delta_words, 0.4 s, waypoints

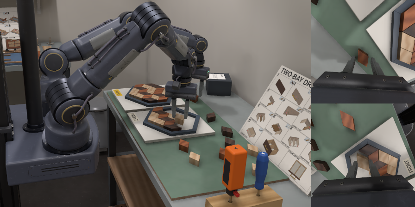R 107 626 1422, 0 100 0, -98 0 20, 33. L 190 661 1748, -1 100 0, -91 0 42, 46. Base. Camera 707, 1 38 92, 100 -3 0

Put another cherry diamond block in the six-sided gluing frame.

R left 1 down 22 near 1 tipaway 0 close 5 L down 8 tipaway 0 close 12 B500500500
